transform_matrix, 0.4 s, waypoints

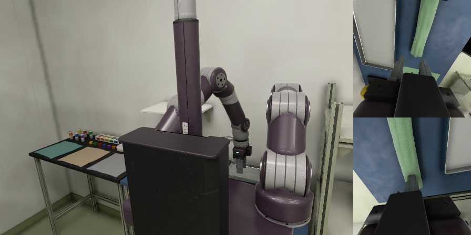R 466 -135 868, 1 0 -100, 100 -1 1, 0. L 478 30 939, 9 -1 -100, -100 0 -9, 41. Base. Camera -503 -240 1480, 82 51 -27, 51 -86 -6
right matrix: 0.005 1.000 0.009 0.466 1.000 -0.005 0.004 -0.135 0.004 0.009 -1.000 0.868; gripper: 0.000
left matrix: 0.002 -0.996 0.088 0.478 -1.000 -0.002 -0.006 0.030 0.006 -0.088 -0.996 0.939; gripper: 0.041
base: 0.000 0.000 0.000

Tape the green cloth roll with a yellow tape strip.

right matrix: 0.005 1.000 0.006 0.465 1.000 -0.005 0.002 -0.135 0.002 0.006 -1.000 0.866
left matrix: 0.001 -0.947 0.321 0.494 -1.000 0.000 0.002 0.125 -0.002 -0.321 -0.947 0.966; gripper: 0.036
